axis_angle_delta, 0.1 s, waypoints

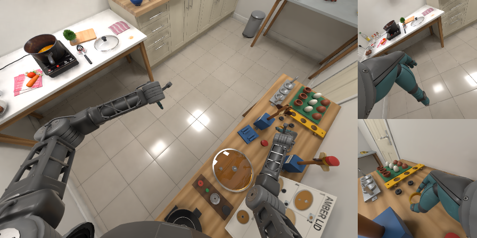R 584 -627 83, 67 -7 -74, -10 -100 0, 24, tips 15 19 124, 14 72 125, 6 44 67, -10 40 59. L 552 207 257, 3 -13 -99, -52 -85 10, 96, tips 15 12 123, 21 -106 124, 4 -106 125, -13 -107 122. Base. Camera 218 10 853, 39 6 -92, 16 -99 0

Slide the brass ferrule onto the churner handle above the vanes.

right position: 0.0 0.0 8.0; rotation: -0.34 -0.14 0.93 0.4; gripper: 0.9; thumb: 0.1 1.4 -0.2; index: 0.2 -1.4 -0.3; middle: 0.0 0.0 -0.2; ring: 0.0 0.1 -0.3
left position: 0.0 0.0 0.1; rotation: 0.01 -0.97 -0.23 0.1
base: 0.0 0.0 0.0
